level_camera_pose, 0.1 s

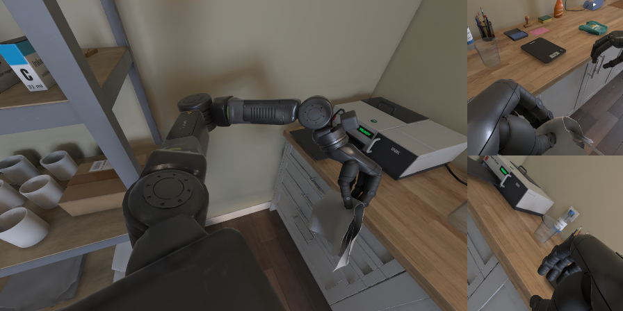R 440 427 -58, 26 91 33, 55 -42 72, 28, tips 15 25 124, 21 68 125, 4 68 125, -13 69 122, -28 71 109. L 266 337 214, -8 81 -58, -99 -3 10, 0, tips 13 -36 124, 23 -51 125, 4 -51 126, -12 -47 122, -28 -49 109. Base. Head 62 42. Camera 1489, 0 67 74, 100 0 0
R610607236526591533555458572028t500500500i500500500m500500500r500500500l500500500 L567584303492581442401497510000t500500500i500500500m500500500r500500500l500500500 B500500500 E500500

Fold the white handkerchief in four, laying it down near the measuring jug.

Rl500501500 L566584304t504479492i497511495m501508496r501503499l500499500 E499500
